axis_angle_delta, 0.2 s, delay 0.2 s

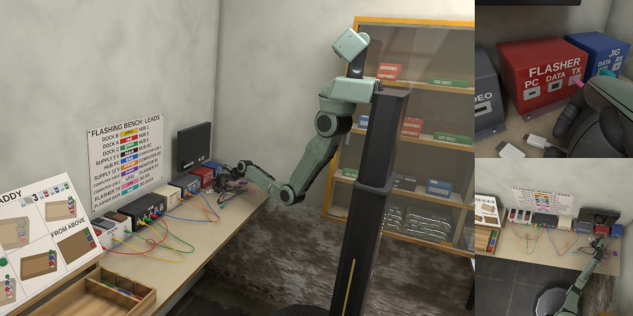R 731 -160 -2, 34 37 -86, 74 -68 0, 5, tips 23 39 128, 24 74 130, 8 52 90, -13 48 79. Base. Camera -286 1391 817, 47 -83 -31, -85 -51 7

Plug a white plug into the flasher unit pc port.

position: -0.1 0.1 -0.4; rotation: 0.15 0.99 0.00 0.2; gripper: 0.0; thumb: 0.0 0.4 -0.2; index: 0.1 -0.5 -0.2; middle: 0.0 -0.1 -0.4; ring: 0.0 0.0 -0.4
base: 0.0 0.0 0.0
